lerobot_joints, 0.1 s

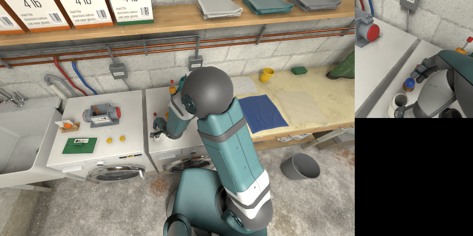R joints -53 36 131 -30 35, 330 408 152, -17 35 -92, 90 43 0, 61, tips 15 9 124, 21 85 125, 4 85 125. Torso joints 792. Base. Head 15 58. Camera 7 192 879, 51 14 -85, 26 -97 0
{"j1.pos": -52.7, "j2.pos": 36.4, "j3.pos": 131.3, "j4.pos": -30.4, "j5.pos": 35.2, "grip.pos": 64, "thumb_x.pos": 15.1, "thumb_y.pos": 8.7, "thumb_z.pos": 124.1, "index_x.pos": 21.1, "index_y.pos": 84.9, "index_z.pos": 125.3, "middle_x.pos": 4.2, "middle_y.pos": 85.1, "middle_z.pos": 125.2, "t1.pos": 791.6, "forward.pos": 0.0, "left.pos": 0.0, "turn_left.pos": 0.0, "pan.pos": 15.0, "tilt.pos": 58.0}

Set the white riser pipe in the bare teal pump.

{"j1.pos": -53.8, "j2.pos": 38.8, "j3.pos": 131.0, "j4.pos": -32.8, "j5.pos": 35.6, "grip.pos": 64, "thumb_x.pos": 15.3, "thumb_y.pos": 9.1, "thumb_z.pos": 124.2, "index_x.pos": 21.0, "index_y.pos": 85.4, "index_z.pos": 125.4, "middle_x.pos": 4.2, "middle_y.pos": 85.6, "middle_z.pos": 125.3, "t1.pos": 791.7, "forward.pos": 0.0, "left.pos": 0.0, "turn_left.pos": 0.0, "pan.pos": 14.9, "tilt.pos": 57.9}
